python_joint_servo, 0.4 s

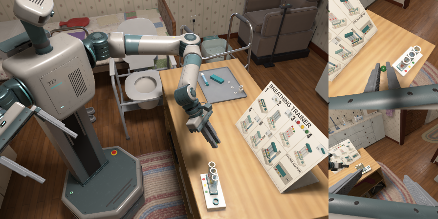R joints 90 65 -40 144 -93 92 78, 484 -264 1251, 74 27 -62, 12 -95 -28, 128. L joints 82 45 -90 110 -130 76 75, 713 243 937, 57 6 -82, 10 -100 0, 18. Torso joints 696. Base. Camera 975 -360 1780, -48 53 -70, 79 61 -7
right.servo_j([1.572, 1.137, -0.695, 2.512, -1.630, 1.610, 1.353])
right.gripper.move(0.128)
left.servo_j([1.437, 0.791, -1.566, 1.913, -2.275, 1.329, 1.315])
left.gripper.move(0.018)
torso.move(0.696)
base.move(0.000, 0.000, 0.000)

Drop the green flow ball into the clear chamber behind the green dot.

right.servo_j([1.571, 1.137, -0.695, 2.513, -1.630, 1.609, 1.353])
left.servo_j([1.459, 0.573, -1.563, 1.688, -2.224, 1.259, 1.178])
left.gripper.move(0.016)
base.move(0.000, 0.000, -0.001)
